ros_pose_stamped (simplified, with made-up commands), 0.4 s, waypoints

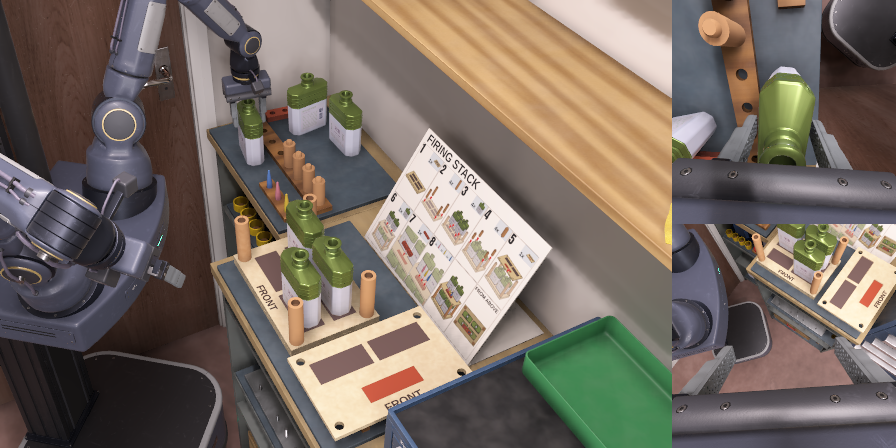R 349 -339 440, 10 53 -84, 98 -18 0, 110. L 252 496 122, 1 0 -100, -86 -51 -1, 58. Base. Camera 789 -1114 1300, -14 73 -67, 98 20 1
right_pose: {position: {x: 0.3492, y: -0.3390, z: 0.4398}, orientation: {x: -0.737, y: -0.613, z: -0.220, w: 0.180}}
right_gripper: {position: 0.1100}
left_pose: {position: {x: 0.2521, y: 0.4961, z: 0.1219}, orientation: {x: -0.869, y: 0.496, z: -0.002, w: 0.003}}
left_gripper: {position: 0.0579}
base: {forward: 0.0000, left: 0.0000, turn_left: 0.000}

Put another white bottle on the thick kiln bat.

right_pose: {position: {x: 0.3492, y: -0.3393, z: 0.4397}, orientation: {x: -0.743, y: -0.608, z: -0.218, w: 0.176}}
left_pose: {position: {x: 0.2523, y: 0.4961, z: 0.1220}, orientation: {x: -0.865, y: 0.502, z: 0.000, w: 0.003}}
left_gripper: {position: 0.0520}
base: {forward: 0.0001, left: 0.0002, turn_left: -0.001}
